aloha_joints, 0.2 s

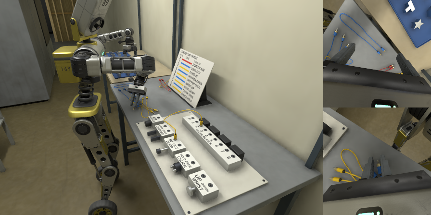R joints 87 -7 -118 90 110 -98 32, 260 -39 916, -31 -60 -74, -89 46 0, 18. L joints 108 106 -95 125 93 -103 -21, 260 440 1067, 0 0 -100, 64 77 0, 110. Torso joints 475. Base. Camera 282 -1121 1491, 12 86 -49, 99 -14 0
[1.888, 1.855, -1.650, 2.181, 1.628, -1.806, -0.359, 1.00, 1.521, -0.114, -2.056, 1.577, 1.922, -1.713, 0.554, 0.16, 0.475, 0.000, 0.000, 0.000]

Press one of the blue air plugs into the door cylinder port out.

[1.889, 1.854, -1.649, 2.181, 1.629, -1.807, -0.358, 1.00, 1.483, -0.134, -2.084, 1.535, 1.891, -1.695, 0.535, 0.16, 0.475, 0.000, 0.000, 0.000]
